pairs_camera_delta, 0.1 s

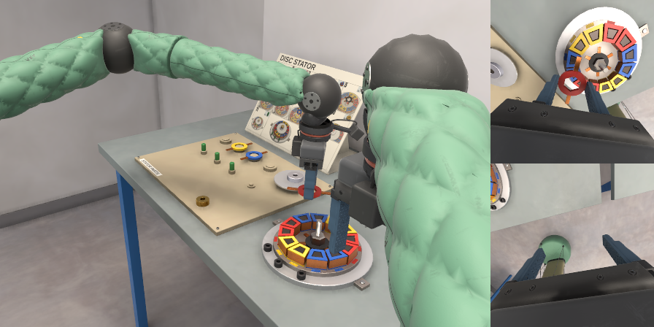R 146 117 481, -2 90 44, 57 37 -73, 110. L 143 52 958, -2 90 44, -23 43 -87, 51. Camera 1437, 2 -90 -44

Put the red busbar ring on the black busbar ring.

R: position x=+0 y=+0 z=+0 rotation rx=+0.0 ry=-0.1 rz=+0.0 | L: position x=+12 y=+29 z=-44 rotation rx=-0.6 ry=+7.6 rz=+3.8 grip=-10
